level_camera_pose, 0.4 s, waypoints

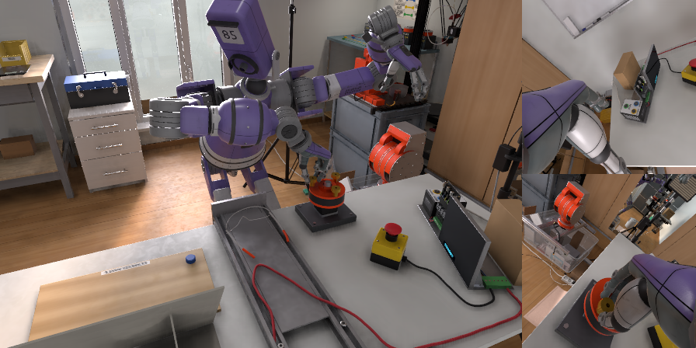R 146 551 929, 0 100 0, 89 0 45, 19, tips 13 29 124, 24 63 125, 7 63 125, -10 43 56. L 426 353 1103, 0 100 0, -69 0 72, 96, tips 15 12 123, 21 -106 124, 4 -106 125, -13 -107 122. Base. Camera 688, -1 50 87, 100 1 0
R537638482500600500589500545019t500500500i500500500m500500500r500500500 L607588526500600500431500572096t500500500i500500500m500500500r500500500 B500500500

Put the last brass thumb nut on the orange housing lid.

R537638482500600500599500485004t502513496i499495499m500494498r500499500
